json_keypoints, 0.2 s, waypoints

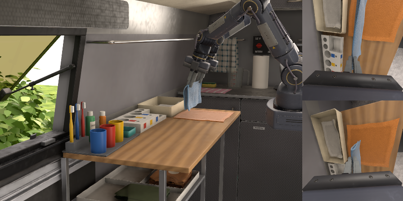R 515 -17 1012, 33 0 -94, -94 0 -33, 4. L 515 164 1011, 32 0 -95, -95 -1 -32, 4. Base. Camera 20 1994 1239, 35 -92 -16, -94 -35 0
{"right": {"points": [475.7, -17.1, 1124.8, 526.6, -16.9, 1015.5, 503.9, -16.9, 1007.6]}, "left": {"points": [476.8, 163.3, 1124.9, 503.9, 163.6, 1007.4, 526.7, 163.8, 1015.2]}, "base": [0.0, 0.0, 0.000]}

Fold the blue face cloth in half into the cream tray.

{"right": {"points": [478.0, -54.3, 1125.9, 531.9, -54.5, 1018.2, 513.4, -54.7, 1010.8]}, "left": {"points": [482.4, 126.0, 1127.2, 511.2, 126.0, 1010.1, 532.8, 126.2, 1017.7]}, "base": [0.0, 0.4, 0.000]}
